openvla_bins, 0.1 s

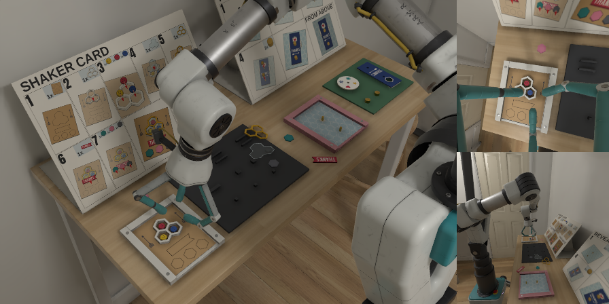R -110 131 961, -25 67 70, 89 -11 43, 40, tips 0 -27 167, 23 13 167, -23 13 167. Camera 808, 0 -71 -71

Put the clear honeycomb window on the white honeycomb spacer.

132 121 129 129 120 140 62 128 128 128 128 128 128 128 128 128
